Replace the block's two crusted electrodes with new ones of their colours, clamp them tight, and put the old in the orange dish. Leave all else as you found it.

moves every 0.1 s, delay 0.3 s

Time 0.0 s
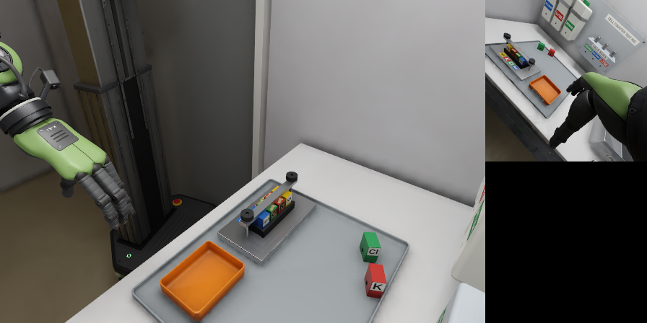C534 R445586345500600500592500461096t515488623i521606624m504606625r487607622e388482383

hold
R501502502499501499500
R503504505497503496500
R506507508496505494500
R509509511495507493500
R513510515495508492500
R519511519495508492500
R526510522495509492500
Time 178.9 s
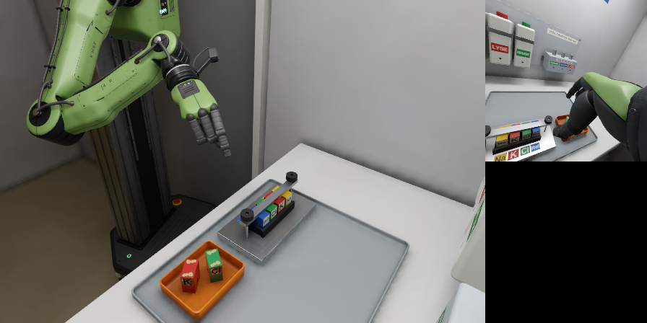C534 R492583381538590477522467408047t515504624i515589626m506543574r490540566e403582405

R529514517488472521500t501509499i501489499m500500498r500500498
R534517520487469521500t500502500i500496500m500501500r500499500
R539520523487468520500t500503500
R541522525486467518500t500507499i500493499m500500499r500500499
R540523526485468517500t500499500i499500500m500500501r500501500
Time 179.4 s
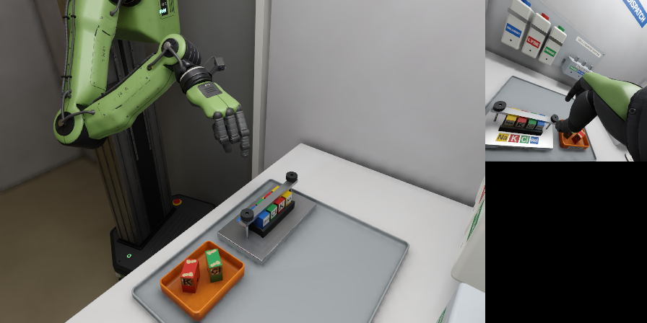C534 R500587385522594474557466425029t515517624i515577625m506543574r490541566e413591413

R538524525484468516500t500498500
R533524523482469516500m500500501r500500501
R528525520481470516500
R521522516483474514500
R514517512487480510500
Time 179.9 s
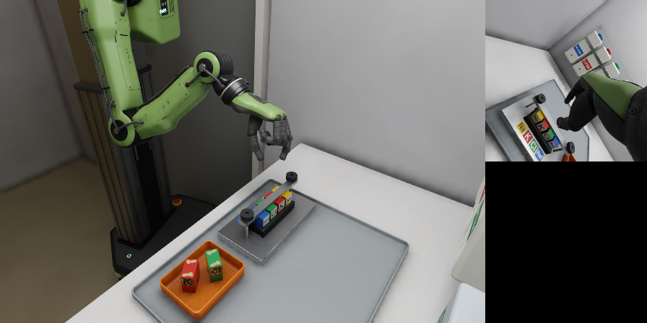C534 R519598397511590458595478477023t515521624i515573625m506544574r490541565e433601434

R507510507491488506500
R503505504495493504500
R501502502
hold
hold
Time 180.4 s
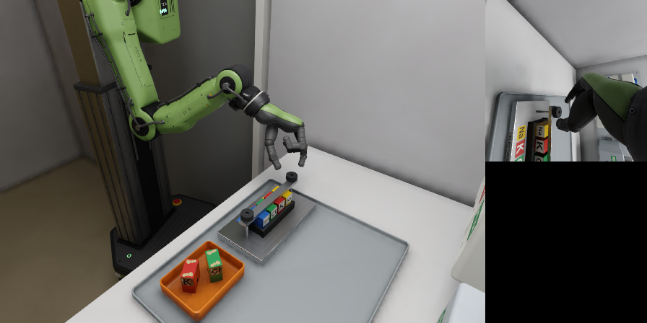C534 R529607403513579440598498519025t515519624i515574625m506544574r490540566e440603446

R500500500
hold
R501503498t500502500i500498500
R501508495499500500500t501511498i502489498m500500498r500500498
R501512493498500499500t500503500i500497500m500500499r500499500
R501513492498500499500t500512498i501489498m500500498r500500499
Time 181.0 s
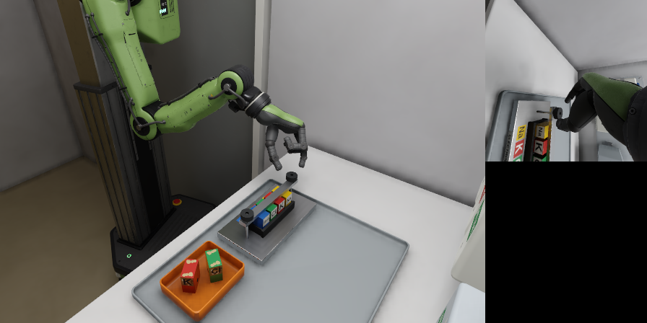C534 R529608403513578439598500522025t515519624i515574625m506544574r490540566e440603446

R501510494t499497501i499503501m500500501r500500501
R501505497499500500500
Rt499494501i499506501
Rt500497501
Rt500499500i500501500
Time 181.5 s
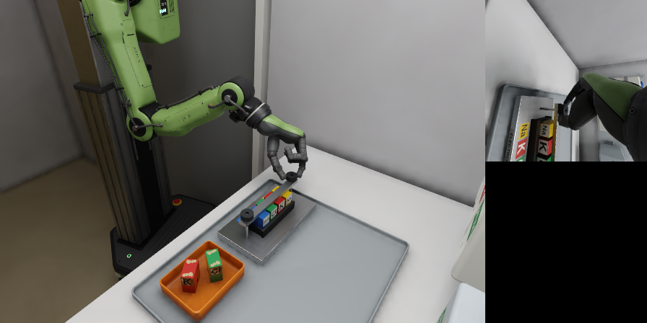C534 R530613400514577437598500522016t515525624i515569625m506543573r490540566e438603445

Rt501506500i500495500
hold
Rt500505500i500495500
Rt500504500i500495500
Rt500501500i500498500
Rt501512496i502487496m500500499r500500499
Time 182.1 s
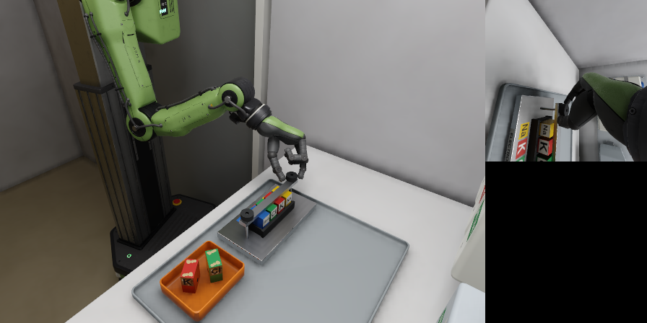C534 R530613400514577437598500522015t515526624i515568625m506544574r490540566e438603445

Rt502525491i504476490m500500497r500500497
Rt504532487i506469486
R501499499505505500500m500500497r500500497
R501498497514513501500t504532487m500500497r500500497
R502497495524523501500m500500497
R503497494529532499500m500500497r500500497
R502497492531538496500t506533486m500500497r500501497
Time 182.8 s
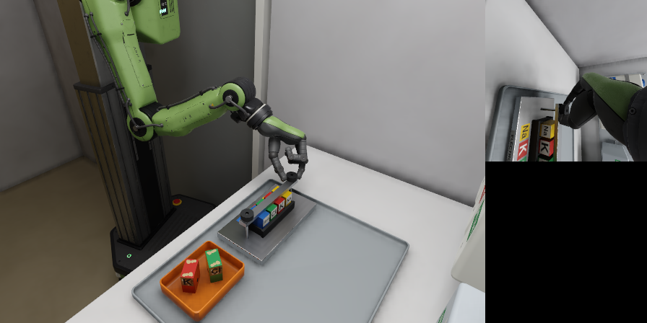C534 R530613400511580441598499517010t514529624i515563625m507544570r490540562e439603445

R500497491529541492500
R498498493527542488500t507530488i505475489m500500497r500501498
R497498495524542485500i505475490m500500497r500501498
R495499495522541481500t511533486i505473488
R493500496521541476500t513532487m500501498r500501499
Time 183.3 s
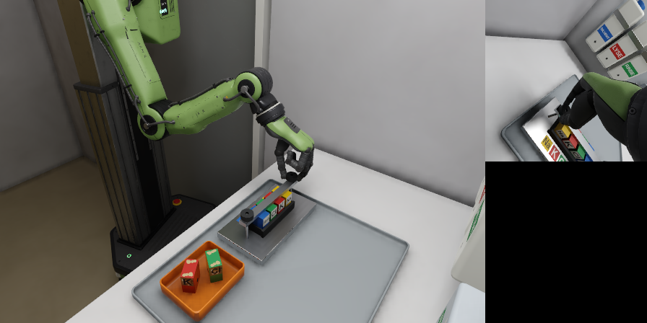C534 R531613399496599487591498458009t511529624i515562624m507544566r490541558e449598437

R492501497518535475500t515531487r500501499
R493502498514528476500
R495501499509518482500
R497501499505509490500t516530487i503471486
hold
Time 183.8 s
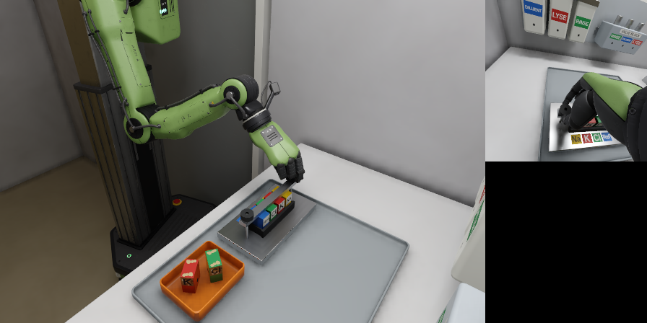C534 R530613399534593515544499410008t508531623i518563625m507545563r490543556e440600435

Rt517529488
hold
Rt518530487
Rt514523492i502477491
Rt504508498i500492498
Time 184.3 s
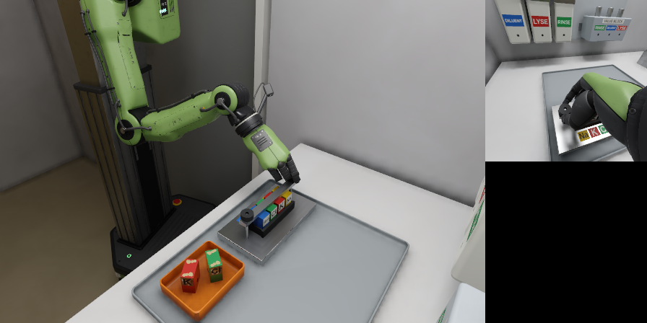C534 R530613399547587517533500406008t509531623i517564625m507545562r490543556e434602436

Rt499500500i500501500
Rt499498500i500502500
Rt500497500i500503500
Rt500496500i500503500
R500499499t503486501i499512500m500499505r500498504
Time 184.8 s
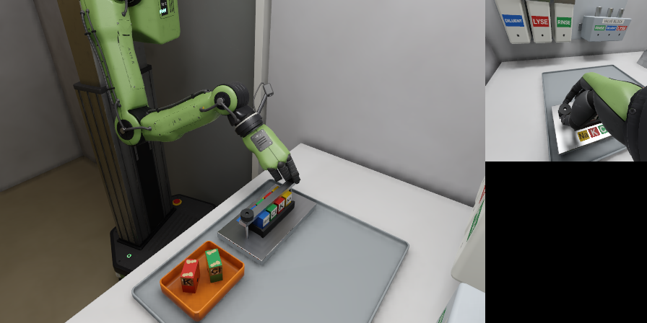C534 R530613399547587516533500406011t509530623i517566626m507545562r490543556e434602436

Rt505479501i499520500m500499506r500497506
R500499500t505480501i499518500m500500506r500498508
Rm500500506
Rt502495500i499504500m500500505r500500504
Rm499499504
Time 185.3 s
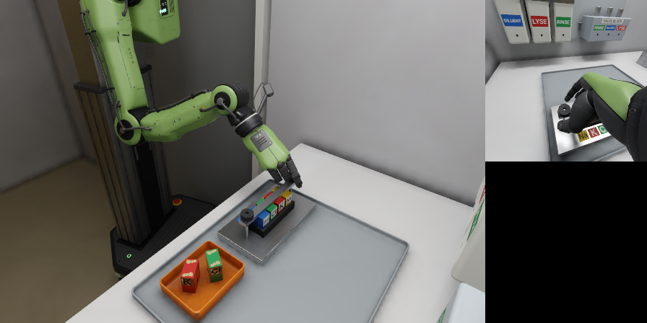C534 R530613399547587516533500406036t512513624i516582626m507544567r490540560e434602436

hold
Rm500500501r500500501
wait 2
R499497500
R495488500498499502500
R489475500495497504500
R483462506489492501500
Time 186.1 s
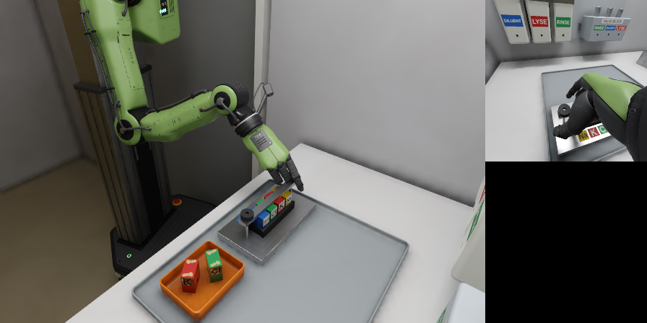C534 R530613399547587516533500406047t515504624i515589626m506544574r490540566e434602436

R479453514484488497500
R476449519482487494500
R477450520483488494500
R481465517484489496500
R486482513487490499500
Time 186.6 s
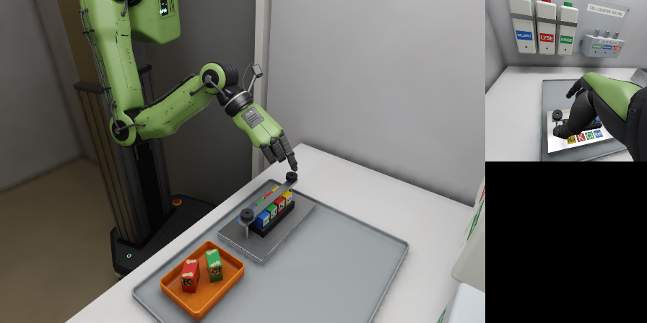C534 R523599401546589508542487410047t515504624i515589626m506544574r490540566e430601433

R493494508492494500500
R498498504
hold
hold
hold
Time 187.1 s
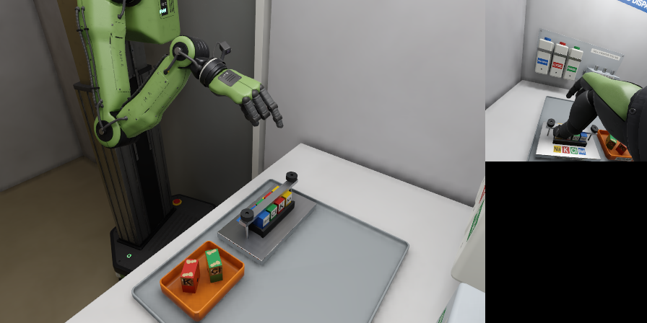C534 R514583407551586494555463425047t515504624i515589626m506544574r490540566e422602432

hold
hold
hold
hold
hold
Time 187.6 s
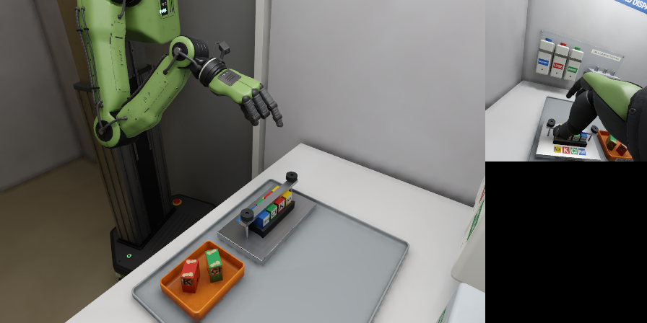C534 R514583408551586494555463425047t515504624i515589626m506544574r490540566e422602433

hold
hold
hold
hold
hold
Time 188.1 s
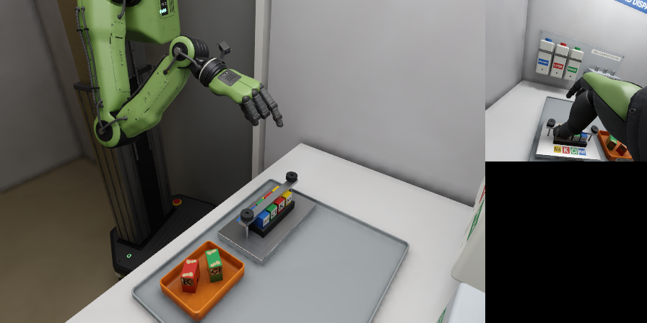C534 R514583408551586494555463425047t515504624i515589626m506544574r490540566e422602433

done
